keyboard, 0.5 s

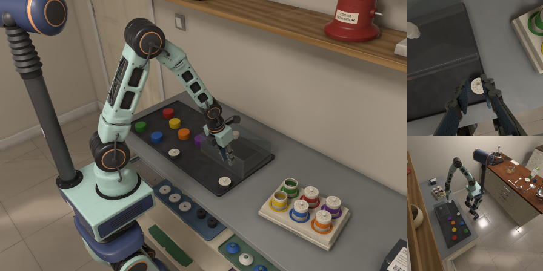R 53 916 1099, 22 96 18, 65 -1 -76, 26. Base. Camera 1865, -3 59 81, 100 5 0

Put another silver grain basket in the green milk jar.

> a105 f15 w87 k3 q18 j2 z3
